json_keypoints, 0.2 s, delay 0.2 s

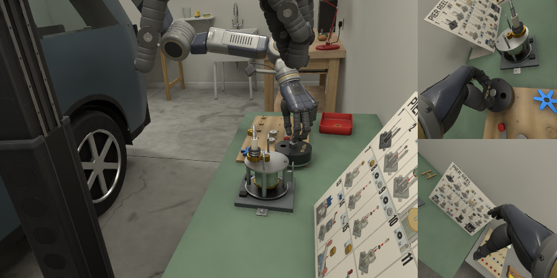R 369 -392 1248, 0 0 -100, 100 0 0, 96, tips 15 -12 123, 21 106 124, 4 106 125, -13 107 122, -28 104 102. L 526 132 935, -1 0 -100, -35 94 0, 29, tips 15 -25 124, 24 -68 125, 6 -68 125, -10 -40 66, -22 -39 60. Base. Camera 387 -644 1288, -11 90 -42, 99 8 -8
{"right": {"points": [369.5, -392.7, 1367.9, 311.1, -392.5, 1248.0, 427.1, -392.5, 1247.7], "thumb": [14.9, -12.0, 123.1], "index": [21.1, 105.6, 124.2], "middle": [3.9, 106.3, 125.3], "ring": [-12.6, 106.7, 121.6], "little": [-28.2, 104.4, 102.2]}, "left": {"points": [526.5, 132.4, 1055.1, 517.3, 155.1, 935.1, 534.4, 109.7, 935.0], "thumb": [14.8, -24.8, 124.5], "index": [23.6, -68.3, 125.5], "middle": [6.1, -68.2, 125.0], "ring": [-9.6, -40.0, 65.8], "little": [-21.7, -39.3, 59.5]}, "base": [0.0, 0.0, 0.000]}

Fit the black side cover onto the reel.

{"right": {"points": [368.9, -393.0, 1367.9, 310.6, -392.8, 1248.0, 426.6, -392.7, 1247.7]}, "left": {"points": [525.8, 132.1, 1050.5, 516.9, 154.9, 930.6, 534.1, 109.6, 930.5], "thumb": [15.2, -25.0, 124.1], "index": [24.1, -68.6, 125.2], "middle": [6.0, -68.5, 125.2], "ring": [-9.7, -40.5, 65.3], "little": [-21.3, -39.4, 58.9]}}
